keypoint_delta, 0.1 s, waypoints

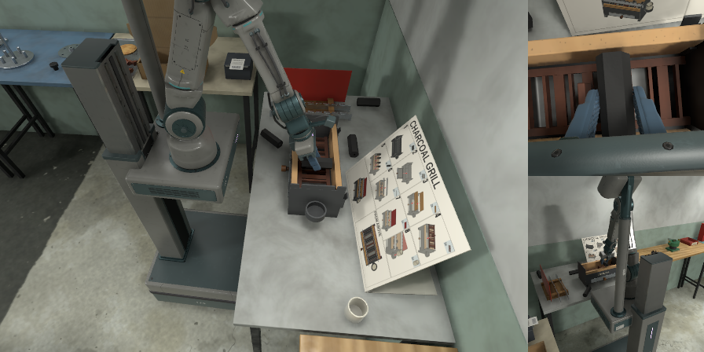R 157 718 649, 42 91 -4, -9 0 -100, 35. Base. Camera 857, 0 77 64, 100 0 0

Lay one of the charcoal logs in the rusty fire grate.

R499517501499501492498501503 B500500500
